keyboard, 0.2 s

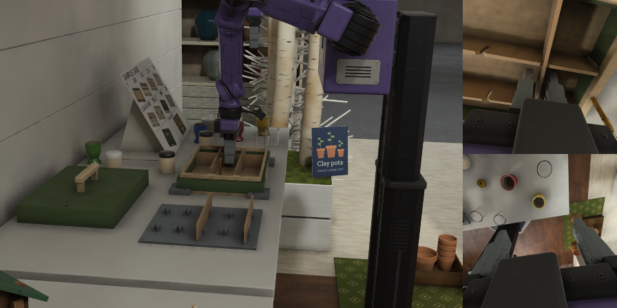R 84 213 2124, 0 100 0, 10 0 100, 94. L 4 504 1690, 0 100 0, 12 0 99, 22. Base. Camera 533, 0 28 96, 100 -2 0

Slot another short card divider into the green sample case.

L> r5 s1
